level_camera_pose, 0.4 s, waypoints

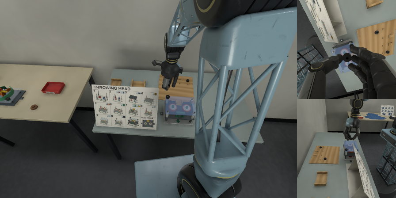R 116 606 584, 1 100 3, 42 -3 91, 23, tips 0 -22 176, 30 18 177, 0 24 179, -30 17 177. Base. Camera 1714, 0 79 62, 100 0 0
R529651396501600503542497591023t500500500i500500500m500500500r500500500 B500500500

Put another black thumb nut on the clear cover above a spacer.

R532661375500600504483496599009t500505498m500491498
